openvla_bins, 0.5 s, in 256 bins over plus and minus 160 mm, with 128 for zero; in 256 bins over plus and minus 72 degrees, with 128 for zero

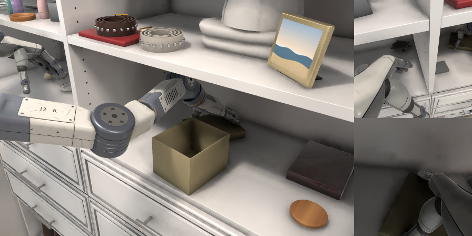R 92 20 939, -5 74 67, 93 -21 30, 96, tips 15 -37 106, 24 132 109, 3 135 116, -16 136 106, -37 121 88. L -344 -96 799, 42 88 24, -49 44 -75, 96, tips 15 12 123, 21 -106 124, 4 -106 125, -13 -107 122, -28 -104 102. Camera 481, 0 -88 -48

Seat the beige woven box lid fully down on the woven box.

90 121 141 128 101 114 255 128 128 128 128 127 129 128 127 129 128 128 128 128 128 129 128 128 128 128 128 128 255 128 128 128 128 128 128 128 128 128 128 128 128 128 128 128
